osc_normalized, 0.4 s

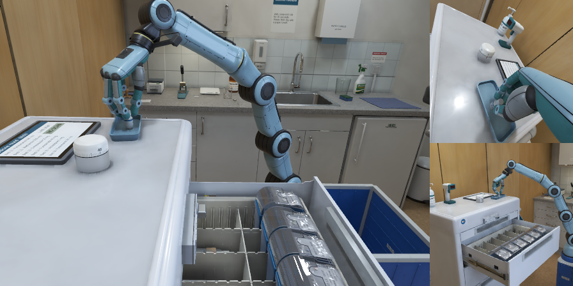R 807 399 1285, 0 0 -100, 67 75 0, 11, tips 18 41 148, 29 70 149, 7 70 149, -12 51 67, -26 50 61. Camera 617 1155 1515, -5 -92 -39, -100 4 3

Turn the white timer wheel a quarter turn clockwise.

[0.002, 0.014, 0.161, 0.122, 0.079, -0.044, 0.25, -0.001, -0.087, 0.001, -0.007, 0.085, 0.000, 0.006, 0.094, 0.000, 0.003, -0.025, 0.057, 0.003, -0.013, 0.046]
